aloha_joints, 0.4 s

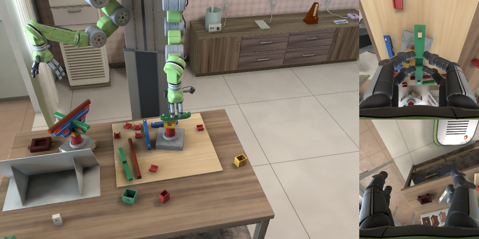R joints 48 -41 87 71 106 164 -32, 299 -437 1016, 0 0 -100, 0 100 0, 126, tips 18 -74 147, 18 74 147, -18 74 147, -18 -74 147. L joints 10 -16 65 66 115 154 -56, 475 264 977, 1 0 -100, 95 31 1, 13, tips 18 14 145, 18 -15 145, -18 -14 145, -18 15 145. Torso joints 787. Base. Camera 1654 458 1937, -76 -11 -64, -15 99 0
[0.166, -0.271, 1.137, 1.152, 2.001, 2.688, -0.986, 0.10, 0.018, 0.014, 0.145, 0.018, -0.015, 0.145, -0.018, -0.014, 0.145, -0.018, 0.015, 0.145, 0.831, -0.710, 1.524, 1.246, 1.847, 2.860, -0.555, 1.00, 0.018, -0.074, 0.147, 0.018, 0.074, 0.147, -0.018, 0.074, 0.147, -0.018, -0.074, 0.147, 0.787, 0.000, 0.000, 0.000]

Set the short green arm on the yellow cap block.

[0.108, -0.333, 1.189, 1.146, 2.024, 2.662, -1.143, 0.00, 0.018, -0.001, 0.138, 0.018, 0.007, 0.135, -0.018, 0.007, 0.135, -0.018, -0.007, 0.135, 0.831, -0.710, 1.523, 1.246, 1.847, 2.860, -0.555, 1.00, 0.018, -0.074, 0.147, 0.018, 0.074, 0.147, -0.018, 0.074, 0.147, -0.018, -0.074, 0.147, 0.787, 0.000, 0.000, 0.000]
